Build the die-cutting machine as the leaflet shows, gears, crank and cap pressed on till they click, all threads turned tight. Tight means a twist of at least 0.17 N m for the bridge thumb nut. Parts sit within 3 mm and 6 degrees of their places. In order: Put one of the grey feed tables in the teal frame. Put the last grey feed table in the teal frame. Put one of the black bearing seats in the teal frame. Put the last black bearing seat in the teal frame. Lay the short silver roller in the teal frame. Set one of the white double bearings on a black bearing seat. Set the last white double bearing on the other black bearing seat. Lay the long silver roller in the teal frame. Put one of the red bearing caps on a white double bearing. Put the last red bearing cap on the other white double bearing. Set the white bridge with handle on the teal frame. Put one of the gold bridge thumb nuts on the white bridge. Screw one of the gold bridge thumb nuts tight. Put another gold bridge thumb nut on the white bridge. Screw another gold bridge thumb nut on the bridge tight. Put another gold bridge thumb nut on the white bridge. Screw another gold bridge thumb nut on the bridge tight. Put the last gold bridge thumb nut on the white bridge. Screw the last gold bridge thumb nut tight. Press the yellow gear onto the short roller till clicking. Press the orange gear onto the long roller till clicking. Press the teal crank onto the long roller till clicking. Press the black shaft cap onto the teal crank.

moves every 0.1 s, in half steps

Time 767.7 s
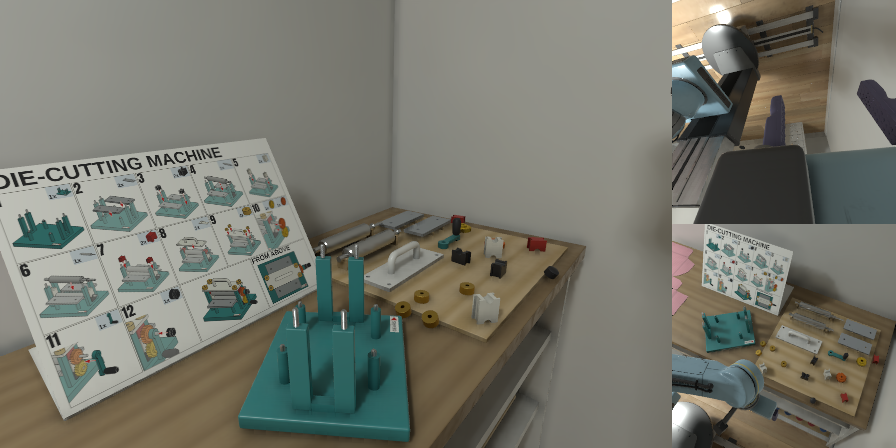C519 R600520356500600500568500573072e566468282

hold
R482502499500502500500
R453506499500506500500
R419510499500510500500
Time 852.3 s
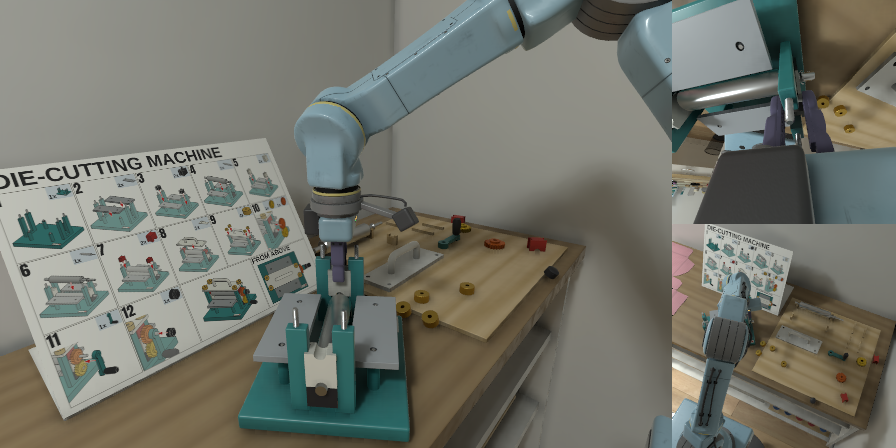C519 R498562371500600500513500599019e570475354

R500510500
R500508500
R500506500
R500506500
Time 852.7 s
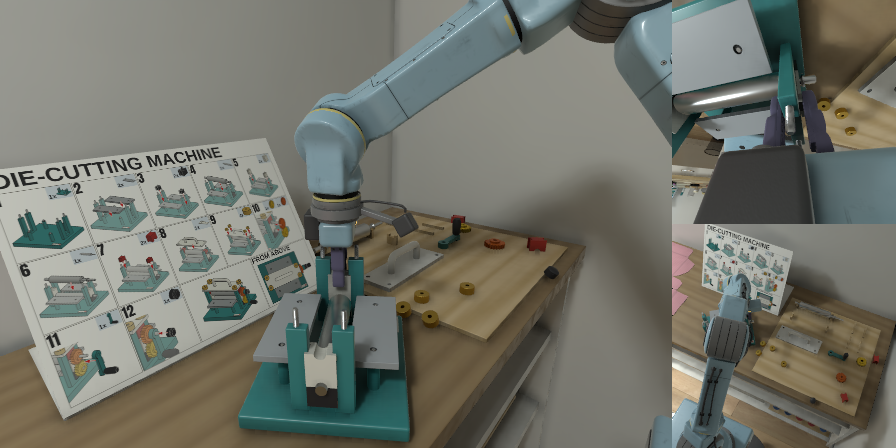C519 R498563371500600500513500599019e569475354

R500506500
R500506500
hold
hold
R500500500
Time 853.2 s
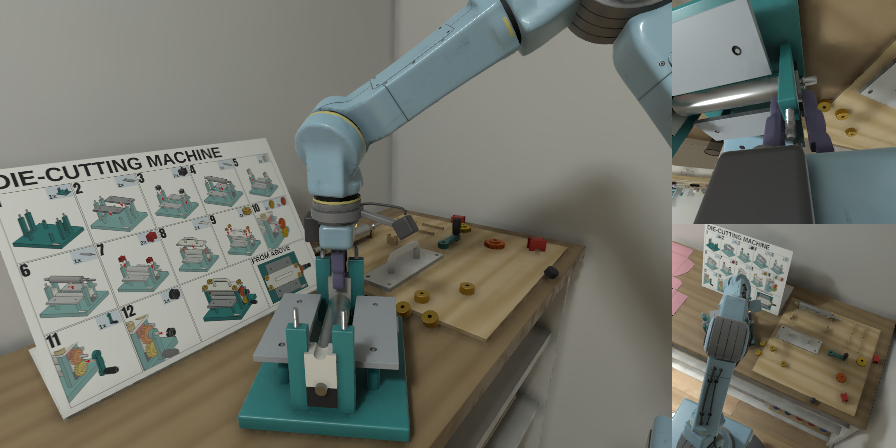C519 R498564371500600500513500599019e569476354

hold
hold
hold
R500500500500500500510
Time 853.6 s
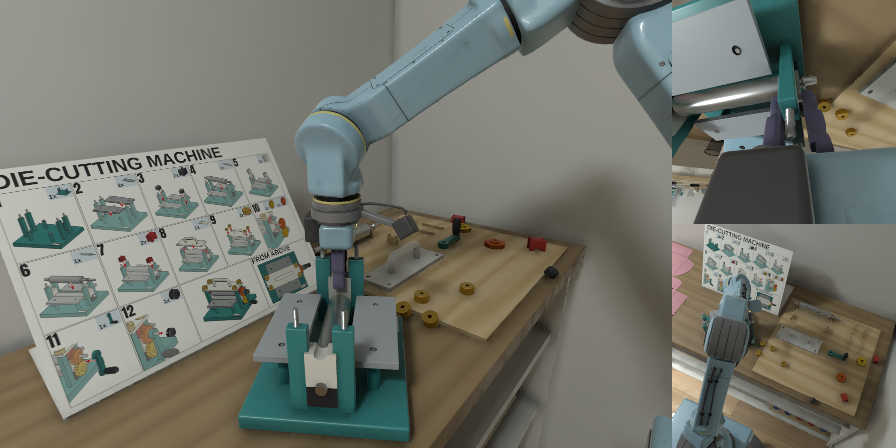C519 R498564371500600500513500599019e569476354

R500500500500500500507
hold
hold
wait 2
R499486499
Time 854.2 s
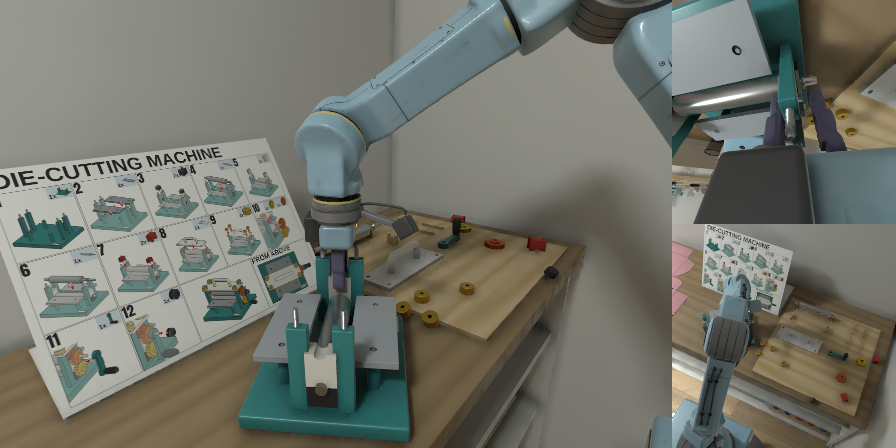C519 R498564371500600500513500599026e569476354

R499468496
R500448497
R500436503
R502434518499494499500
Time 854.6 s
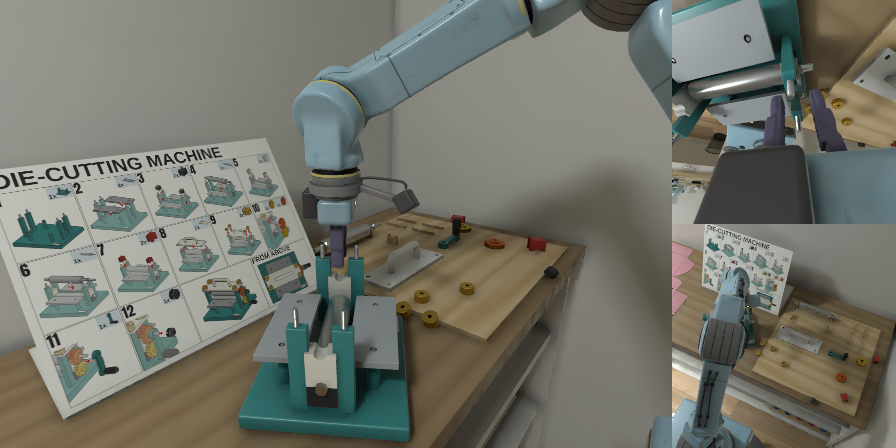C519 R498556371500600500513500599026e572473351

R505442538499486499500
R506464571500476500500
R509490596500466500516
R511514612500462500500
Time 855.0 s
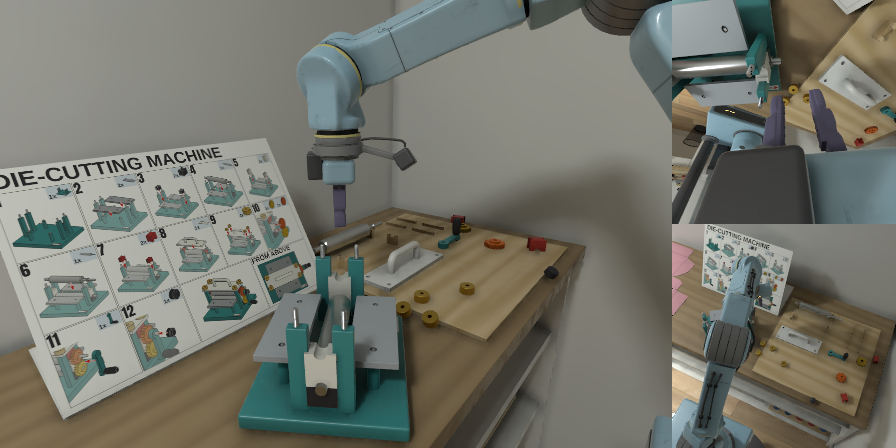C519 R499545385500600500496500600026e573475356

R512526616500460500500
R512530616500458500500
R512534616500460500500
R512534616500460500500
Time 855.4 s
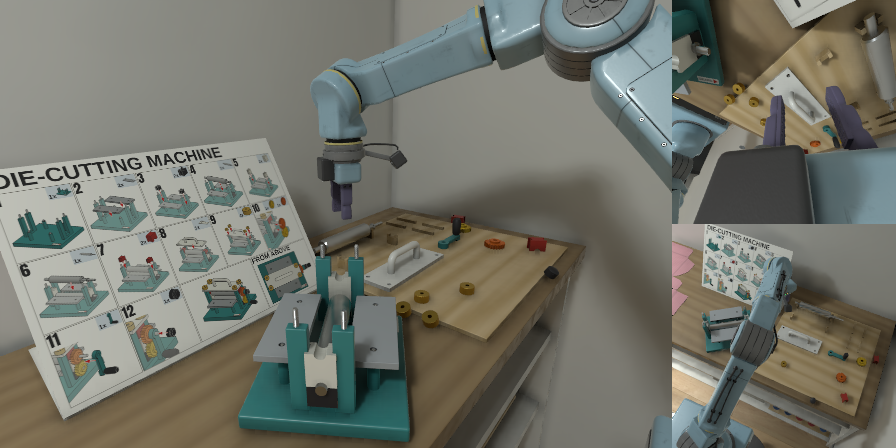C519 R502551411500600500466500594042e571486371

R512532616500460500500
R512534613501460501500
R511534606501462501500
R509536599500466500500
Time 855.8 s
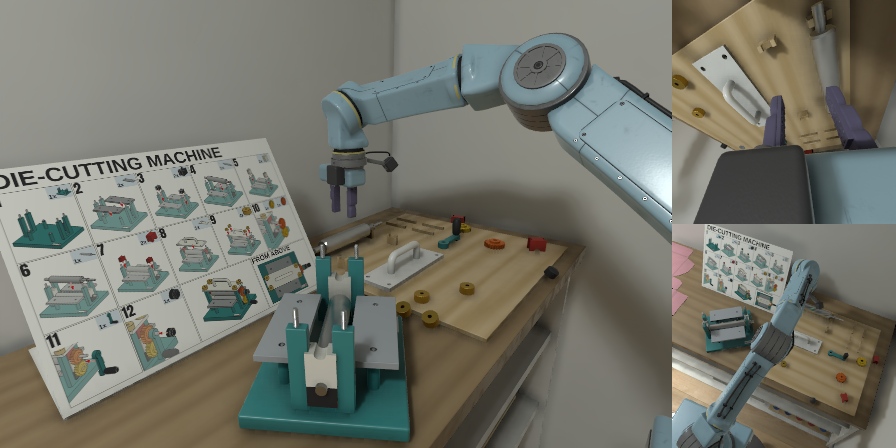C519 R504559436500600500439500579042e567502384

R506540585500470500500
R505540558503478500500
R503536531503488500500
R502520513
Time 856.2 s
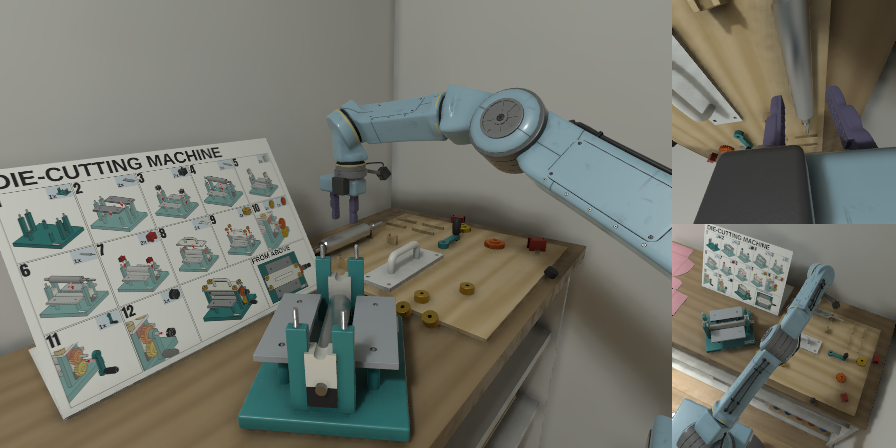C519 R506567449500600500427500568042e562516390

hold
R500498500500500500500
hold
hold
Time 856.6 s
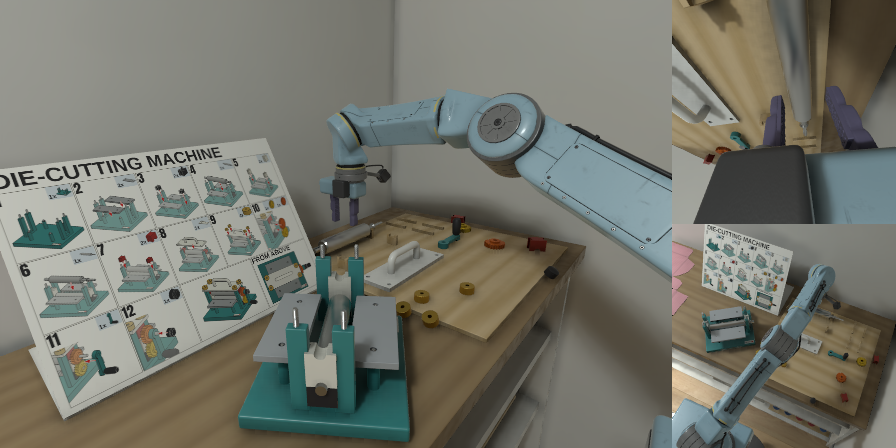C519 R506568450500600500427500568042e562517390

hold
hold
R501518499
R501536499500502500500
R500540500e513512513
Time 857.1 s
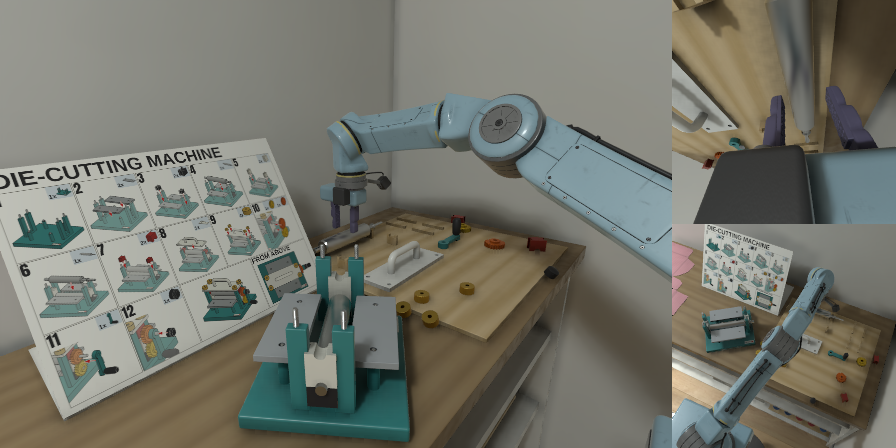C519 R506573450500600500427500568042e562517391

R500536500e511512511
R499528501
R497520503
R499510501
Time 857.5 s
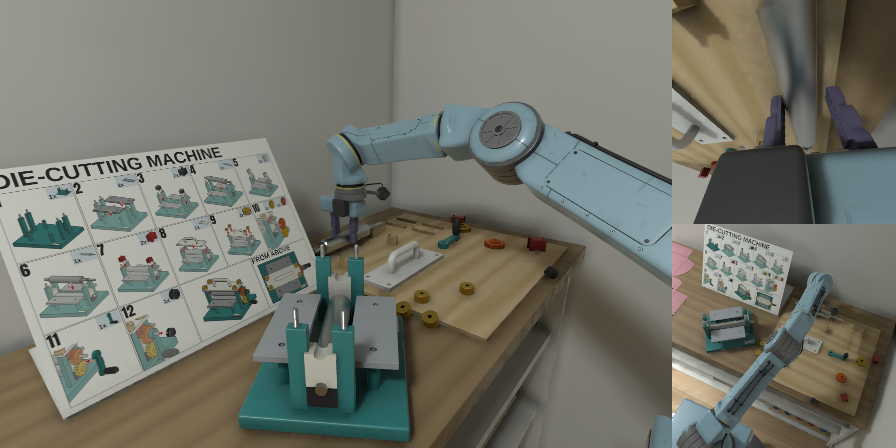C519 R505578450500600500427500569042e563520393

hold
hold
R500500500500500500481
hold
hold
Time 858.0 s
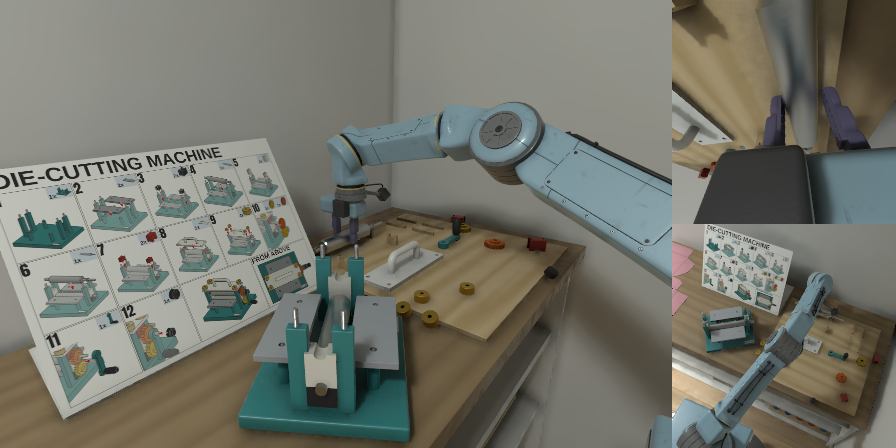C519 R505578450500600500427500569038e563520393

hold
hold
hold
hold
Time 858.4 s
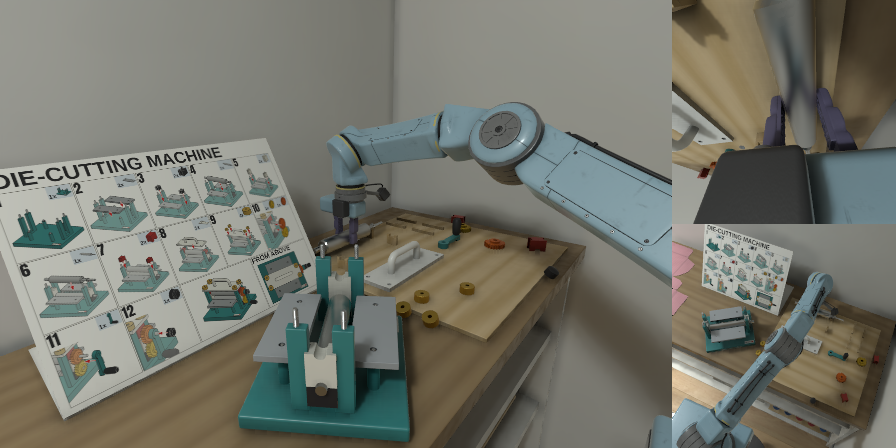C519 R505578450500600500427500569031e563520393

hold
R500478500
R500452497
R500416486501498501500
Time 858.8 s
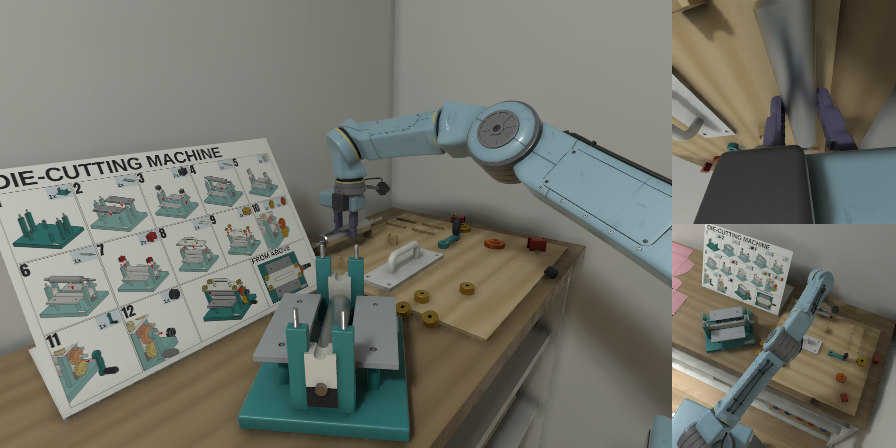C519 R505573449501600500427501568031e562519392

R497392469501494501500
R495394442501490501500
R495410414501484501500
R493432393501480501500
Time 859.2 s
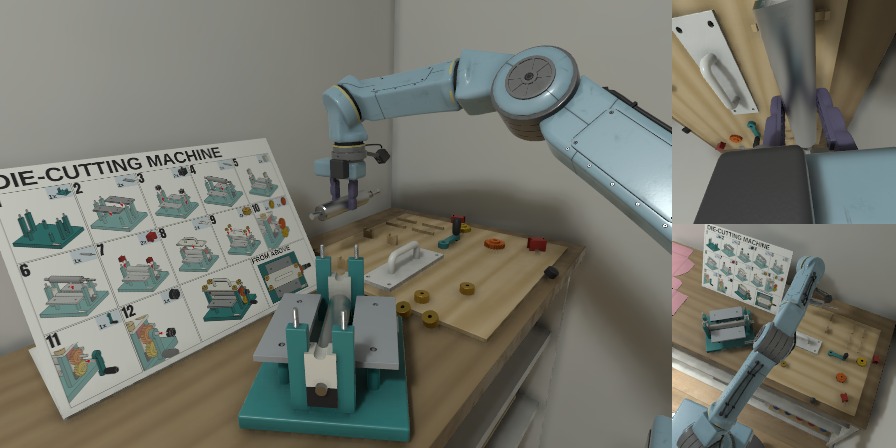C519 R505553435501600500421500561031e566503384

R492450383500478503500e545416452
R492460377499478501500e541426450
R495460377501478501500
R491462376501478501500
